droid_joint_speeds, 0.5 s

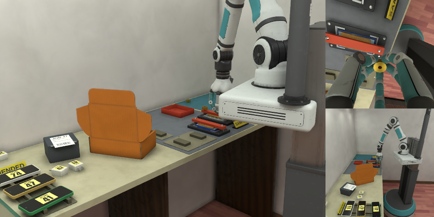R joints 38 23 134 1 23 -167, 351 -223 112, 0 1 -100, -63 78 1, 23, tips 0 -19 147, 19 -6 146, 12 16 147, -12 16 147, -18 -6 146. Torso joints 769. Base. Camera -323 1235 600, 54 -79 -28, -83 -56 -3

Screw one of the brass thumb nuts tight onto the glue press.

[0.02, 0.05, -0.03, 0.00, -0.03, -0.02, 0.94, 0.000, 0.000, 0.000, 0.000, 0.000, 0.000, 0.000, 0.000, 0.000, 0.000, 0.000, 0.000, 0.000, 0.000, 0.000, 0.000, 0.000, 0.000, 0.000]
